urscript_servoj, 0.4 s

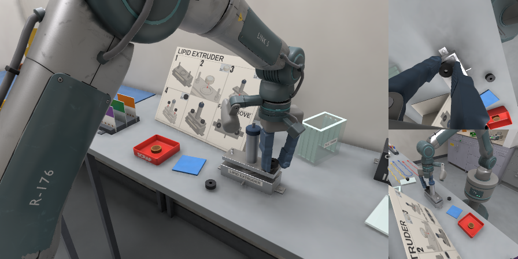R joints 28 32 88 0 60 -50, 557 -280 78, 0 0 -100, -38 92 0, 27. Torso joints 32. Camera -7 -267 473, 84 26 -47, 28 -96 -4
servoj([0.4869, 0.5604, 1.5306, -0.0036, 1.0487, -0.8795])
rq_move(179)
set_torso([0.032])

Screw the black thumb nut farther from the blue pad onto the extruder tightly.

servoj([0.4827, 0.5586, 1.5346, -0.0020, 1.0471, -0.7520])
rq_move(137)
